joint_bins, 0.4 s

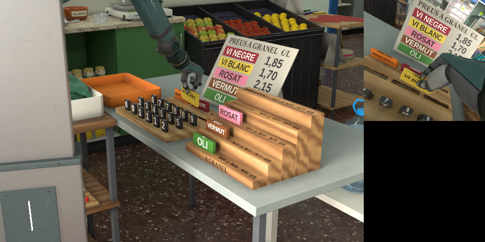R joints 56 61 86 -9 24, 464 -543 893, 27 3 -96, 26 -96 4, 1, tips 15 35 124, 16 58 125, 6 44 65. Torso joints 746. Base. Camera -1323 -152 1398, 93 -18 -33, -20 -98 -1

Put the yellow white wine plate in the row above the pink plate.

148 98 154 136 101 0 128 128 128 128 128 128 128 128 128 128 128 128 128
